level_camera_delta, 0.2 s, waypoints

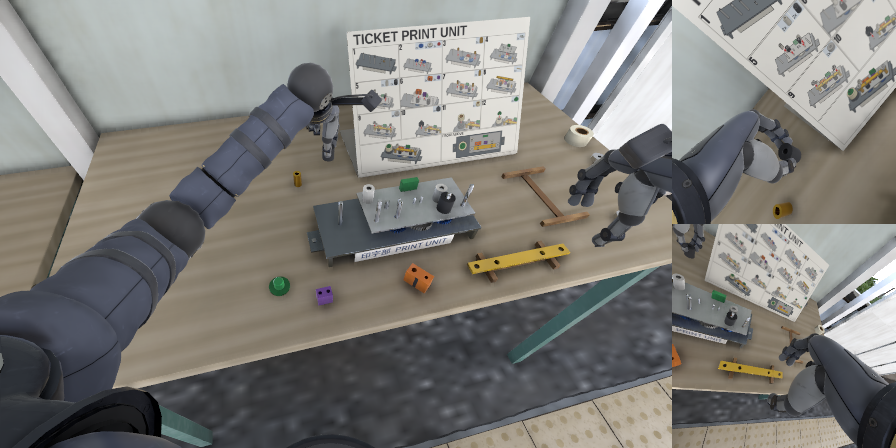R 343 325 281, 0 100 0, 14 0 99, 54, tips 15 12 124, 24 81 125, 6 81 125, -10 40 66, -21 39 59. L -12 462 604, 0 100 0, -11 0 -99, 20, tips 15 -30 125, 24 -64 126, 6 -66 125, -10 -40 61, -21 -40 54. Base. Head 18 50. Camera 1379, 1 77 63, 100 -1 0

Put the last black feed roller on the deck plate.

R500500500500500501499t500500500i500500500m500500500r500500499l500500500 L518416474500500500485t501488497i499507498m500505498r500500499l500499497 B499500500
